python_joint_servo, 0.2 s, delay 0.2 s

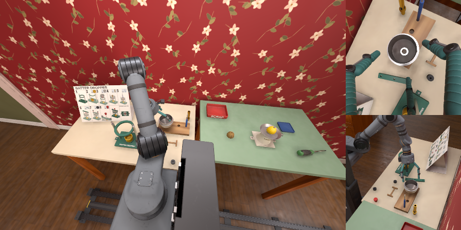R joints 87 -25 39 123 -75 32 -77, 118 -517 137, -33 -29 -90, -90 38 21, 127. Torso joints 796. Base. Camera -49 91 868, 9 -66 -74, -99 -14 0
arm.servo_j([1.521, -0.441, 0.681, 2.151, -1.310, 0.558, -1.340])
arm.gripper.move(0.127)
torso.move(0.796)
base.move(0.000, 0.000, 0.000)

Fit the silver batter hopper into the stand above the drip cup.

arm.servo_j([1.592, -0.524, 0.818, 2.110, -1.480, 0.524, -1.126])
